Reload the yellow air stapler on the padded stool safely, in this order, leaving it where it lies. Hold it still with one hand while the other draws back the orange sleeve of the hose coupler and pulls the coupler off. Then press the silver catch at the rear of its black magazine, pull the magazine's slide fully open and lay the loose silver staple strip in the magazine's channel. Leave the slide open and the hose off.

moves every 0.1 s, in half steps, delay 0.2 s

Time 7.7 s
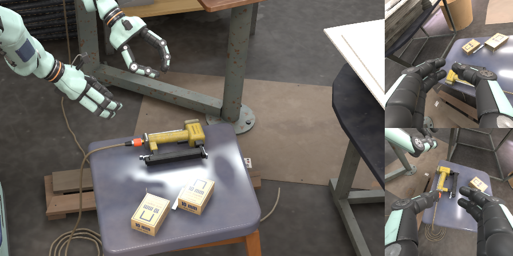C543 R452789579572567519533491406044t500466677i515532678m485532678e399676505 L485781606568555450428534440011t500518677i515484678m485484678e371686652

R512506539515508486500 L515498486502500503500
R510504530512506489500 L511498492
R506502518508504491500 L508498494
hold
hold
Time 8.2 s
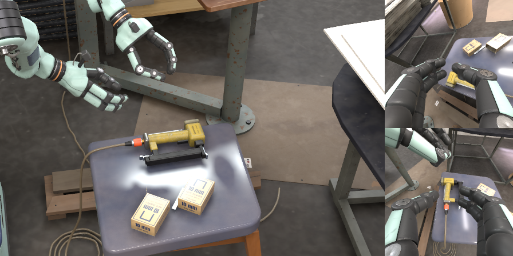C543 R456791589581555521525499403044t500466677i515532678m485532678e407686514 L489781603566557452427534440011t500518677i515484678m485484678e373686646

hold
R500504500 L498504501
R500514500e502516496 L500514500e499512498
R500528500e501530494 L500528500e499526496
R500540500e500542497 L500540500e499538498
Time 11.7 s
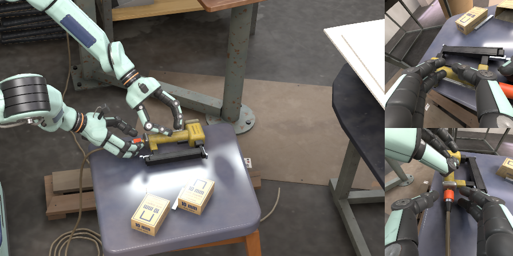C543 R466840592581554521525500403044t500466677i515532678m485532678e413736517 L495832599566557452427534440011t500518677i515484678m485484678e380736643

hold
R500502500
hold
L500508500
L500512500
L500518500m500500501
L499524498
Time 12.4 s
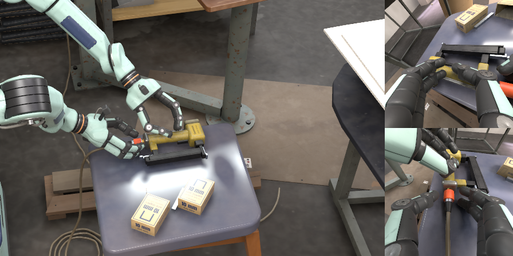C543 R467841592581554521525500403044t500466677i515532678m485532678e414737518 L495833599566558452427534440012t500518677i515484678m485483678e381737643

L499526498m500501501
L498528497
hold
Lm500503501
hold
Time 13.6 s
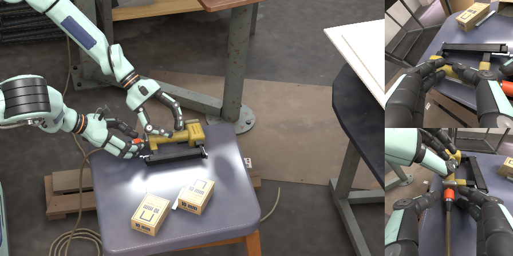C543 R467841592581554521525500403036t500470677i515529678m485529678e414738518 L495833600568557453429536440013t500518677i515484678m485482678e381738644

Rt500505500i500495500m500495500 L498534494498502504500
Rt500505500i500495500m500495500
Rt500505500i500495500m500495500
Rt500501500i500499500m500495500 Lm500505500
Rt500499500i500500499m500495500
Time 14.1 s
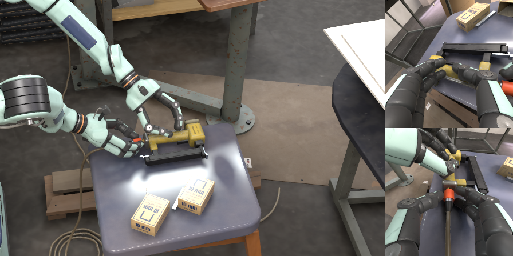C543 R467840592581554521525500403023t500477677i515522678m485523678e414738518 L495833600568557453429536440013t500518677i515484678m485483678e381738644

R503502500500500503500t500505498i500495498m500497499 Lm500506500
Rt500514495i500490497m500492497 Lt500499499
Rt500521492i500484495m500487495
R503504500500500500500t500522491i500481494m500485494
R502504499i500481493
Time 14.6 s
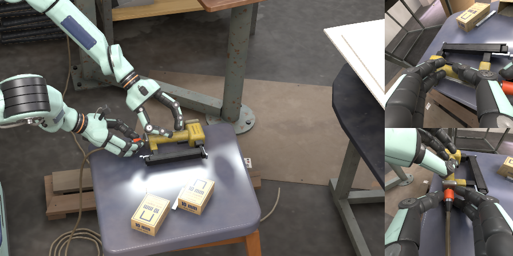C543 R467840592581555521525500403019t500479677i515522678m485519678e414737518 L495833600568557453429536440013t500519677i515484678m485483678e381738644

Ri500480493m500485494 Lt500499500
hold
Lm500506500
hold
R496504498
R490504497
R485504497
R482504493498498501500t500521491i500484494m500484494 Lm500507500
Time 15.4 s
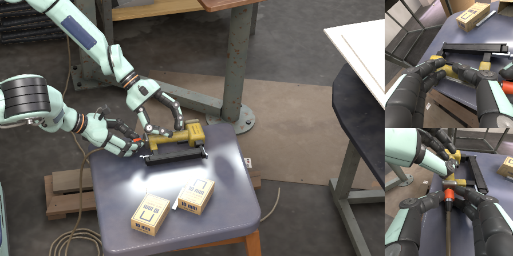C543 R467840592581554521524500403018t500480676i515522679m485519678e414737518 L495833600568557453429536440012t500518676i515484678m485483678e381738644

R480504493i500491496m500482493
R474504492e500504493
R481504495497500500500 L498534494
R485506497493500498500
R488508501488500497500 Lt500499500
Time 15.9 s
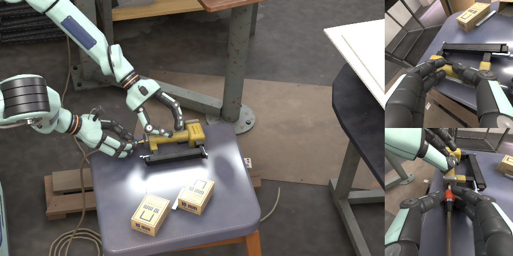C543 R462841591581554521525500403013t500482676i515514676m485520678e414737517 L495833600568557453429536439012t500518676i515484678m485483678e381738644

R492508503482500496500 L497536492
R494510502476500495500
R496510501476500495500 Lt500498501m500508499
R498510501480500497500
R500508500487502500500
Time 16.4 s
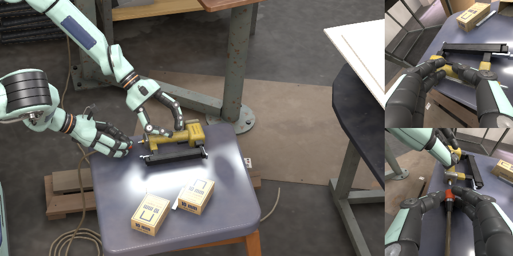C543 R459841590583553514525486404013t500482676i515514676m485520678e413737524 L495833600568557454429536439012t500518676i515484678m485483679e381738644

R500508500493502500500 L498536494
hold
Ri500492497m500481492 Lt500500499
Lm500509498
Rt500515494i500494498m500485494
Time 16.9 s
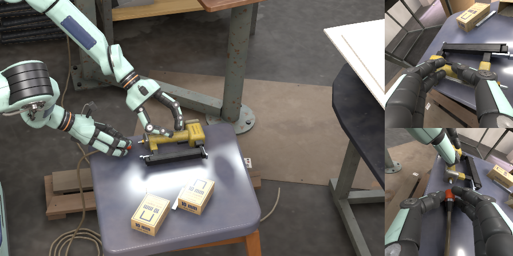C543 R458842591585552508525475406013t500482676i515514676m485520678e413737530 L495833600568557453429536439011t500517677i515484678m485483679e381738644

Rt500505498i500498499m500495498
Rt500499500i500501500m500500501
Rm500501500
Ri500501500 Lt500500499
Rt500500499i500501500m500501500 Lt500500499
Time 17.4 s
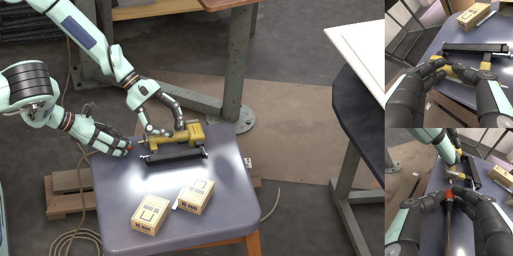C543 R458842591585552508525475406015t500480676i515515676m485520678e413737530 L496833600568556453429536439012t500518677i515484678m485483678e381738644

Rt500498499i500503500m500503500 Lt500501500
Rt500493500i500509501m500507500 Lt500500501
Rt500492500i500509501m500508500 Lt500501500m500506499
R502504499i500507501m500508500 Lt500498499i500502499m500504499
Ri500504501m500501500 Lt500497499i500503499
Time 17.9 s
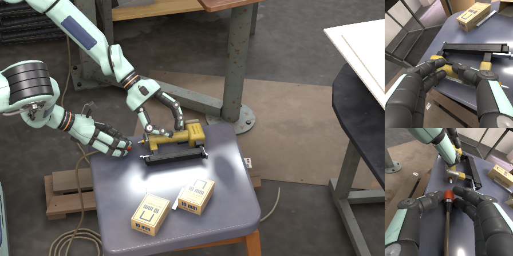C543 R458842591585553508525475406022t500477676i515519677m485523678e413737530 L496833600568556453429536439012t500518676i515484678m485483678e381738644

Rt500495501m500498500
Rt500495502
L496536495
R501504502
R501498502
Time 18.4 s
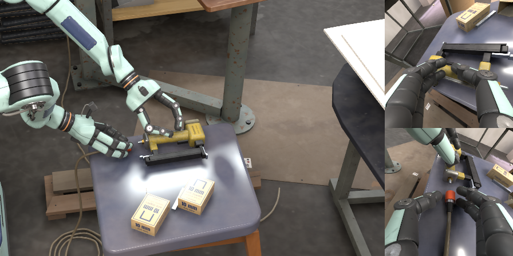C543 R458842590585553508524475406031t500473676i515526678m485527678e413737530 L496834600568557453429536440010t500516675i515486677m485481677e381738644

R503490500t500496502
R506482498503500500500t500498501
R512478493507500502500t500502500
R527472482512500506500t500503499
R539468472516500508500t500503499
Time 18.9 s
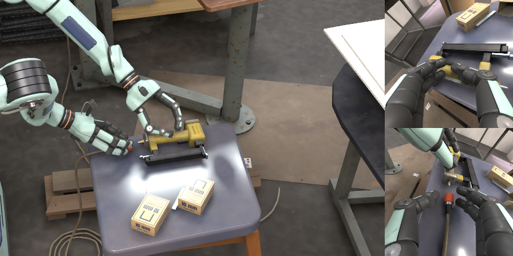C543 R459839590584553509525477406035t500469678i515526678m485527678e412735529 L495834600568556453429536440009t500516675i515486677m485481677e381738644

R545474460520502510500e490476417
R543486454523502510500
R535502453520500507500
R525516461516500505500
R516530478509500506500
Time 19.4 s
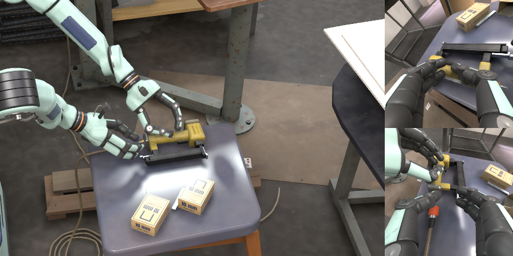C543 R469832581581557517524494403032t500472677i515526678m485527678e410728511 L495834600568556453429536440009t500516675i515486677m485481677e381738644

R509536496
R503530510
R499516516
R496506518
R497504515500500500500
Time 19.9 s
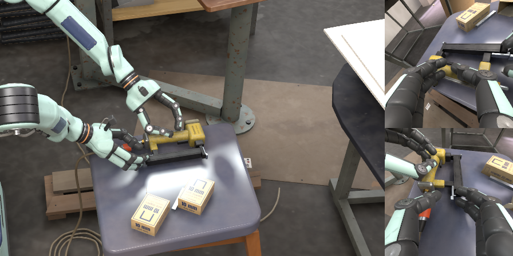C543 R471839578579558520524501403032t500472677i515526678m485527678e411733504 L495834600568556453429536440009t500516675i515486677m485481677e381738644

R498504517
R499504516
R498504511m500495499
Rm500493499
Rm500491499
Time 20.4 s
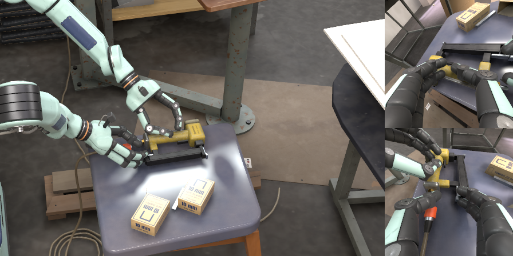C543 R470839581579558520524500403035t500472677i515527678m485532679e412734508 L495834600568557453429536440009t500516675i515486677m485481677e381738644

Rm500490499
Rm500489498
Rm500488498
hold
R498500501502496499500m500487497
R492498499m500486497
R482496496
R476498495m500492498
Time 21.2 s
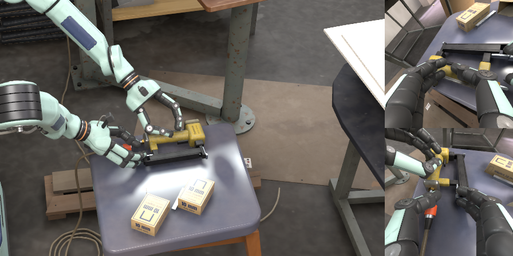C543 R469839581579558520524500403032t500472677i515526678m485527678e412734507 L495834600568556453429536440009t500516675i515486677m485481677e381738644

R471498495
R470500490500498500500m500503501e497500487
R474494489m500506502 L496536498
R481488492m500508502
R490478490m500509502 L498536497
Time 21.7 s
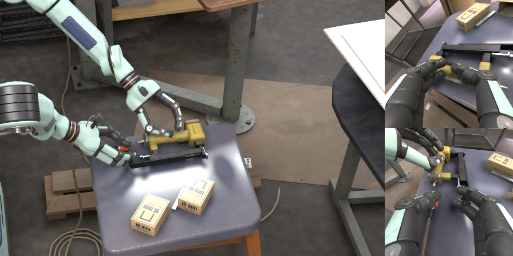C543 R461838579579557521526501403027t500472677i515526678m485516675e411733505 L496834600568556453429536440009t500516675i515486677m485481677e381738644

R499474488m500509502
R515484481m500508502
R533496467
R539504462m500501500
R540506460m500499500
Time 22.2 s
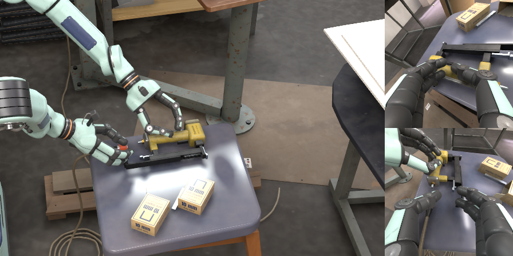C543 R461832575579557521526501403032t500472677i515526678m485527678e408727502 L496834600568556453429536440009t500516675i515486677m485481677e381738644

R536516468
R529522478
R516518491
hold
hold
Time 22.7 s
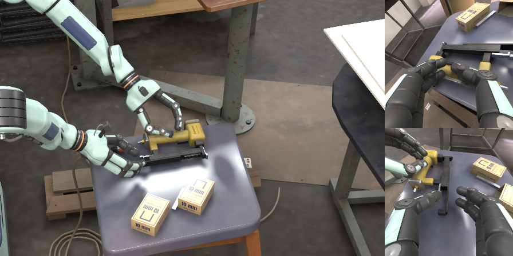C543 R469835567579557521526501403032t500472677i515526678m485527678e407728495 L496834600568556453429536440009t500516675i515486677m485481677e381738644

hold
hold
R503504500
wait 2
R503504500
hold
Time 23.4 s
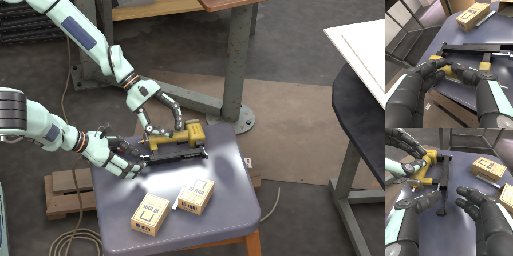C543 R470836567579557521526501403032t500472677i515526678m485527678e407728495 L496834600568556453429536440009t500516675i515486677m485481677e381738644

hold
R499512498
R498522497500502500500
R495526494
R492524493498502501500
R484518492
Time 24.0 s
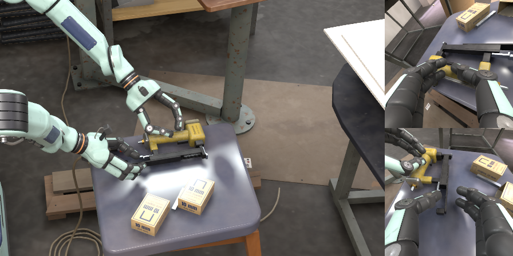C543 R469838567579557521525500403032t500472677i515526678m485527678e408730495 L496834600568556453429536440009t500516675i515486677m485481677e381738644

R475508494e500508490
R467504490
R467504490
R471504492
R475504494
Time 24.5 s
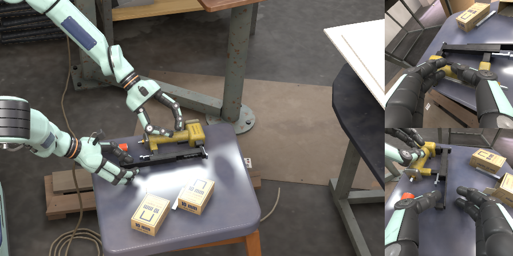C543 R464840565579557520524500403033t500471677i515526678m485527678e408733493 L496834600568556453429536440009t500516675i515486677m485481677e381738644

R481504495
R486504495
R488504497t500502499
R490504497
R495504496
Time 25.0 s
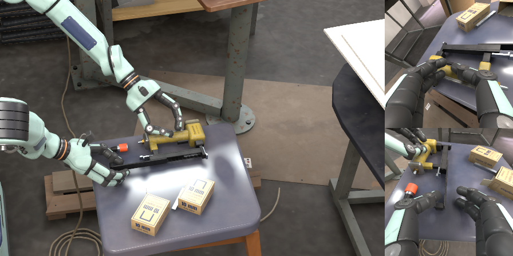C543 R457840563579557520524500403033t500471677i515526678m485527678e408733492 L496834600568556453429536440009t500516675i515486677m485481677e381738644

hold
R499504498t500504499
hold
R500502500t500502499i500503500m500502500 L498534497m500506500
R508496501t500498499i500506500m500506500 L498526497t500509502i500490502m500496502
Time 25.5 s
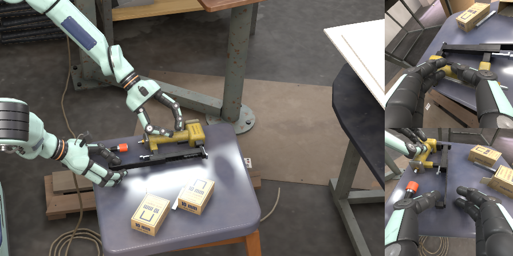C543 R456840563580557520524500403034t500470677i515526678m485527678e408733492 L496834600568556453429536440009t500516675i515486677m485481677e381738644

R515488503t500494499i500509500m500509500 L498518497t500524502i500475502m500477502
R515466503t500489499i500511500m500511500 L496508495t500533503i500468502m500469502
R512448503t500487500i500511500m500511500 L496494498t500539500i500467499m500473500
R514440499500498500500t500488501i500512500m500511500 L495480504t500529499m500480499
R520450497498496504500t500489501i500512500m500512500 L495478504t500523497
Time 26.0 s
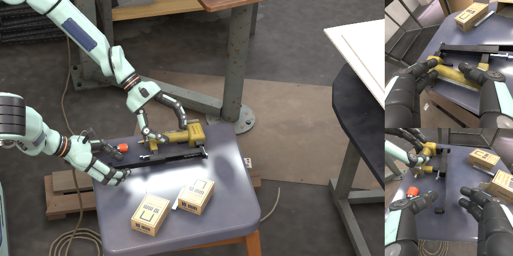C543 R458836563579558520524500403052t500462676i515537678m485537678e406729492 L495834599566558452428534440057t500539678i515461679m485458679e381738643

R521466494493488510500t500489501i500512500m500512500 L492476503t500515497m500494499
R516482495488480517500t500489500i500511500m500512500 L490476503t500509498i500499500
R514490492486476521500t500489500i500511500m500512500 L484476499t500497501
R516492491485476524500t500488500i500512500m500512500 L480476500t500491502
R517492489485476524500t500488500i500512500m500511500 L472478503t500490502
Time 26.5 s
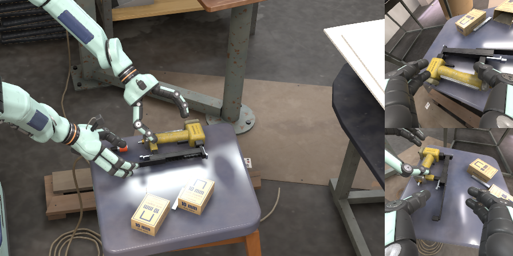C543 R463826562572566524535496406087t500444677i515554678m485554679e397713491 L493828600566558452428534440101t500568674i515444678m485444678e379733644

R518494494487476523500t500488500i500512500m500511500 L469482506
R512498496491480517500t500487499i500511499m500511499 L474488502
R508498497494488512500t500489499i500511499m500511499e489478538 L483492501
R508498497494492509500t500490500i500511500m500512500e492482536 L487496503
R506502498494492509500t500492501i500512500m500512500e495482549 L487496503
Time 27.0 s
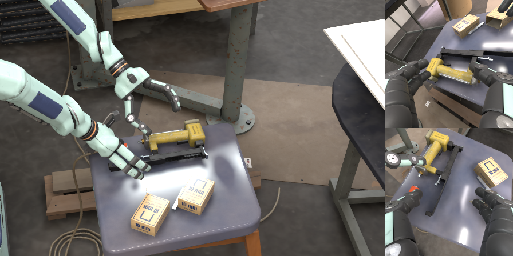C543 R466825560553580528554494416124t500426677i515572678m485572678e390702499 L486823601567557452428534440091t500558677i515444678m485444678e375725648

R503508498494492509500t500489500i500509500m500509500 L488496501
R506502498495492506500t500490499i500507500m500508500 L487496500
R509496498496492505500t500493499i500506500m500506500 L486494501
R509498498496492508500t500497500 L486492501
R509498498493492508500 L486496501
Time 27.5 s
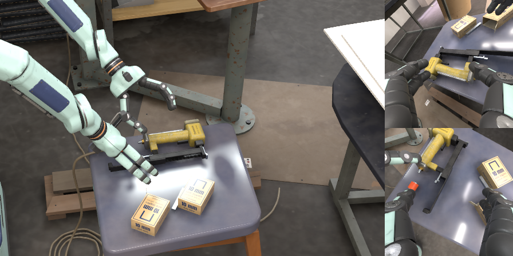C543 R468825560545584529560495420152t500409676i515588678m485589678e388697512 L483822601566558452428534440091t500558677i515444678m485444678e373722649

R510494497493490508500 L485494504
R510496493493490508500 L484492502
R511500494491488512500 L481492502
R516500495489482516500 L472490503
R521498494486478521500 L465484507
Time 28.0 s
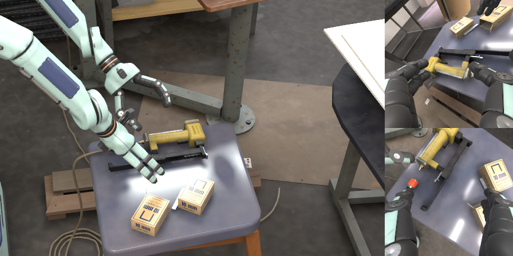C543 R470824559536589529568496426152t500408676i515591678m485591678e386696532 L479820602566557452428534440091t500558677i515444678m485444678e371719651

R523498490484476522500 L461484505
R521498491484476522500 L461484505
R521500491484476522500 L461484505
R522500493484474522500 L461484505
R522500493485474524500 L462484504
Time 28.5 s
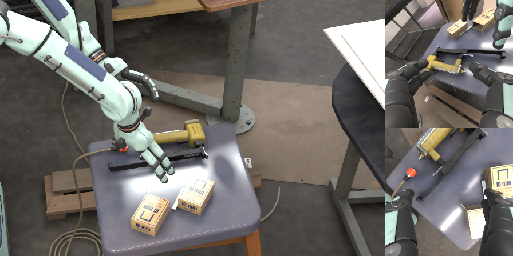C543 R475824557513597521582502443152t500408677i515591678m485591678e392705545 L469815603567557452428534440091t500558677i515444678m485444678e365711651

R520498493487476523500 L467486503
R518498494487480520500 L471488505
R516500495489482516500 L475490504
R512502499494486512500 L481492502
R506502501496492508500 L487494500
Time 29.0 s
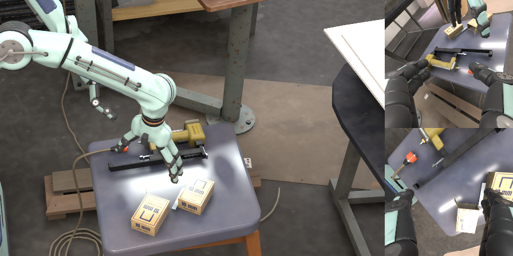C543 R480823554490599509591513461152t500408677i515591678m485591678e403722547 L460812604567557452428534440091t500558677i515444678m485444678e359704651

R502500499
hold
hold
hold
hold
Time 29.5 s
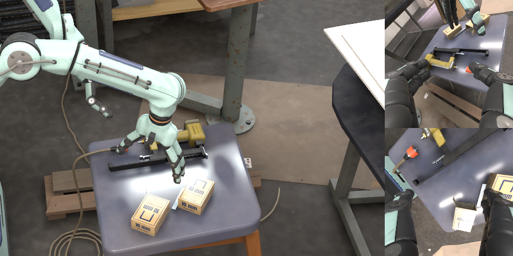C543 R481823554485599505592516465152t500408677i515591678m485591678e406730547 L458811604566558452428534440091t500558677i515444678m485444678e357702652

hold
R500498500
R500496500
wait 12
R501520502
R501542504
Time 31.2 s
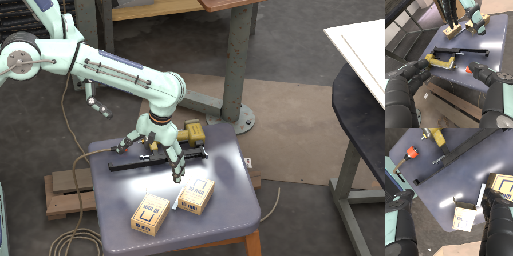C543 R481823554485599505592516465152t500408677i515591678m485591678e406729547 L458811604566558452428534440091t500558677i515444678m485444678e357702652

R500550503502502499500
R500546500
R508534497
R515524496
R520512493
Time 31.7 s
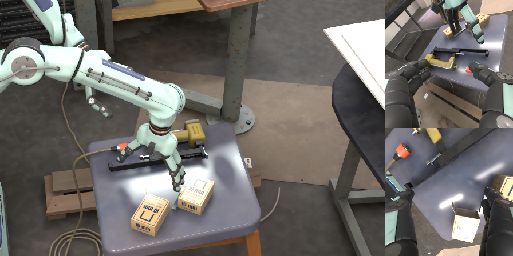C543 R481833554485599506592516464152t500408677i515591678m485591678e408734547 L458811604566558452428534440091t500558677i515444678m485444678e357702652

R524504489
R527500489
R527500489
R527500489m500503499
R522500489
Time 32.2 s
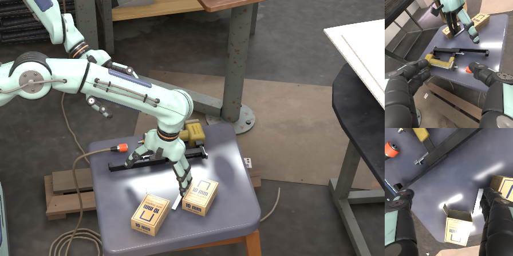C543 R487835552485599506592516464152t500408677i515590679m485589679e412742545 L458811604566558452428534440091t500558677i515444678m485444678e357702652

R500500487i500502499
R478502481499500498500m500503498
R471504475497500492500m500501499
R472508466495500486500
R471510459493500485500i500499500m500499500
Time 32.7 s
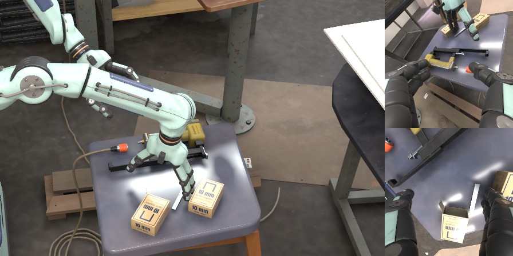C543 R488836548486599506592515464152t500408677i515591678m485591678e413744542 L458811604566558452427534440091t500558677i515444678m485444678e357702652

R470510455492500483500
R469510456493500485500
R470506460
R472504463e489476496
R475504467e491482494
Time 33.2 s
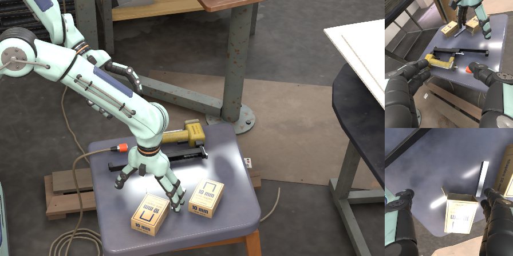C543 R480839537500600501593500464152t500408677i515590678m485590678e405724544 L458811604566558452427534440091t500558677i515444678m485444678e357702652

R480508477
R489516488
R498516497
hold
hold
